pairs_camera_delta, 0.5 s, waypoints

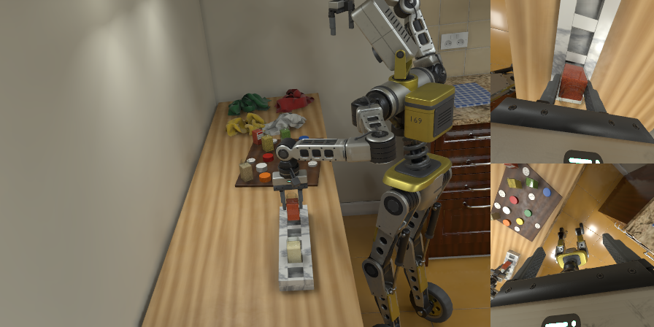R 406 -562 2011, 13 89 45, 74 -39 56, 110. L 159 140 1616, 13 89 45, -99 9 12, 43. Base. Camera 974, -13 -88 -45

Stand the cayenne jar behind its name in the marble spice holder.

R: position x=+0 y=+0 z=+0 | L: position x=+0 y=+5 z=+4 rotation rx=+0.1 ry=+0.6 rz=+0.3 grip=-10 | base forward=+0 left=+0 turn_left=+0.0
